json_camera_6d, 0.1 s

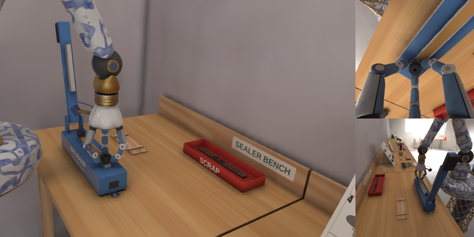R -197 101 859, -9 94 33, 71 -17 68, 33, tips 0 -25 146, 21 12 146, -21 12 146. Base. Camera 490, 9 -94 -33
{"arm": {"position": [-0.197, 0.101, 0.859], "rotation": [-0.698, -0.298, 0.651, 0.710, -0.169, 0.684], "gripper": 0.033, "thumb": [0.000, -0.025, 0.146], "index": [0.021, 0.012, 0.146], "middle": [-0.021, 0.012, 0.146]}, "base": [0.000, 0.000, 0.000]}

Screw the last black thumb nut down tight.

{"arm": {"position": [-0.197, 0.101, 0.859], "rotation": [-0.944, -0.189, 0.270, 0.316, -0.291, 0.903], "gripper": 0.033, "thumb": [0.000, -0.024, 0.146], "index": [0.021, 0.012, 0.146], "middle": [-0.021, 0.012, 0.146]}, "base": [0.000, 0.000, 0.000]}
